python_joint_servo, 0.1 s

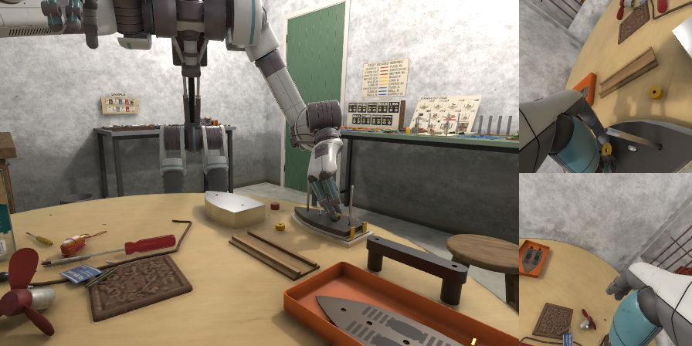R joints 82 58 -52 131 -126 93 -119, 612 -211 423, 0 0 -100, 100 0 0, 119, tips 21 -14 152, 30 130 154, 6 130 155. L joints 19 30 -10 113 24 -63 -23, 619 292 54, 20 29 -94, -80 60 1, 8, tips 22 -37 153, 23 -78 154, 9 -54 84. Torso joints 503. Base. Camera 1236 -54 291, -95 25 -21, 25 97 0
right.servo_j([1.426, 1.019, -0.911, 2.286, -2.203, 1.617, -2.085])
right.gripper.move(0.119)
right.move_thumb(0.021, -0.014, 0.152)
right.move_index(0.030, 0.130, 0.154)
right.move_middle(0.006, 0.130, 0.155)
left.servo_j([0.332, 0.528, -0.177, 1.972, 0.422, -1.108, -0.404])
left.gripper.move(0.008)
left.move_thumb(0.022, -0.037, 0.153)
left.move_index(0.023, -0.078, 0.154)
left.move_middle(0.009, -0.054, 0.084)
torso.move(0.503)
base.move(0.000, 0.000, 0.000)

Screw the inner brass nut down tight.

right.servo_j([1.426, 1.019, -0.911, 2.284, -2.203, 1.616, -2.086])
left.servo_j([0.383, 0.702, -0.250, 1.898, 0.855, -0.995, -0.787])
left.gripper.move(0.000)
left.move_thumb(0.022, -0.043, 0.151)
left.move_index(0.024, -0.072, 0.152)
left.move_middle(0.009, -0.054, 0.081)
